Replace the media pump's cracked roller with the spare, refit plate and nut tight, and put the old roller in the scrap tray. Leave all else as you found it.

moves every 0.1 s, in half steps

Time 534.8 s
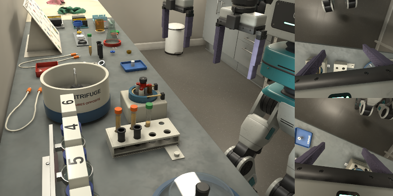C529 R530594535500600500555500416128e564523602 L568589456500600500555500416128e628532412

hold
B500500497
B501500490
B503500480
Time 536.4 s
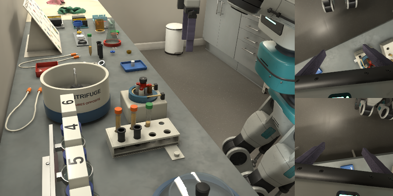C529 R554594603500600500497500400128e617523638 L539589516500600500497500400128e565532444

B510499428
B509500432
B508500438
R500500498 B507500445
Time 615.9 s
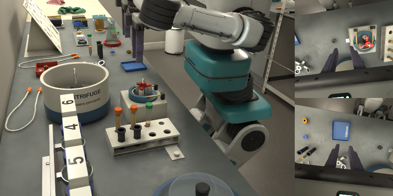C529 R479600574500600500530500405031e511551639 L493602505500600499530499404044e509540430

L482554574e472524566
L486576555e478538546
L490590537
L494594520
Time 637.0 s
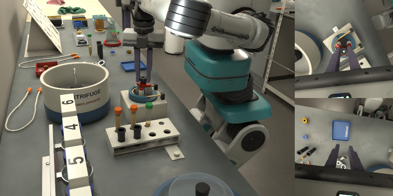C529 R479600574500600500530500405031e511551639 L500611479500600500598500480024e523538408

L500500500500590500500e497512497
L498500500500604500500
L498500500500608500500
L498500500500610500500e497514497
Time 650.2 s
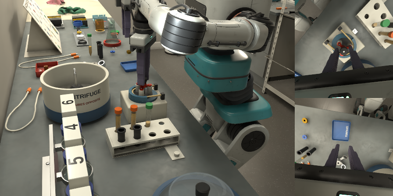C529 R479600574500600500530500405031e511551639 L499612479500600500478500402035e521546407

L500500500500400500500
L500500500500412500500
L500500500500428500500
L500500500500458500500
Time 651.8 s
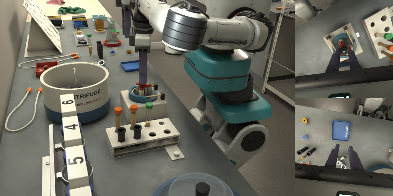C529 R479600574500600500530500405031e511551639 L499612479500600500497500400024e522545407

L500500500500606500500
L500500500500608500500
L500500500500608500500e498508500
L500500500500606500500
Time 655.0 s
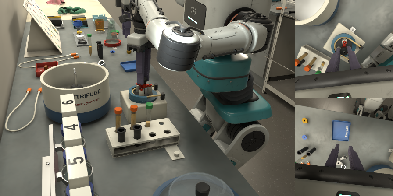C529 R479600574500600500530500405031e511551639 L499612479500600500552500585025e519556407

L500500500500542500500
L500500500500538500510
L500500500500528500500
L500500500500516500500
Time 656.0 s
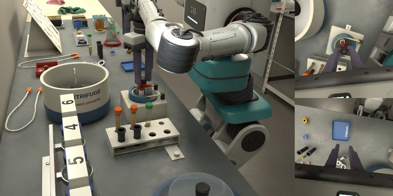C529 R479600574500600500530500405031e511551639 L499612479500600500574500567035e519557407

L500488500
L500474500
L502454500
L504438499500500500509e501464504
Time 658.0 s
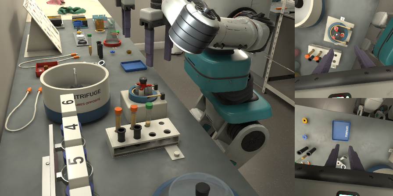C529 R479600574500600500530500405031e511551639 L512592474500600500574500567070e526543402

done
